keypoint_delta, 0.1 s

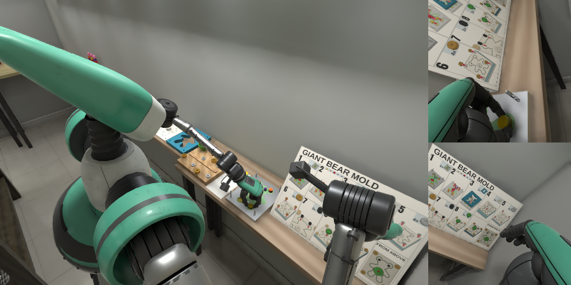R 249 441 259, 0 100 0, 83 0 55, 96, tips 15 -12 123, 21 106 124, 4 106 125, -13 107 122, -28 104 102. L 123 777 612, 0 100 0, -96 0 29, 8, tips 15 -30 124, 15 -61 125, 7 -45 65, -10 -42 58, -22 -41 53. Base. Camera 810, -2 60 80, 100 3 0

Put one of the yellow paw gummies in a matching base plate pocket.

R500500500 L500501500508501498493501503t501493499i501506499m500500500r500500500l500500500 B500500500
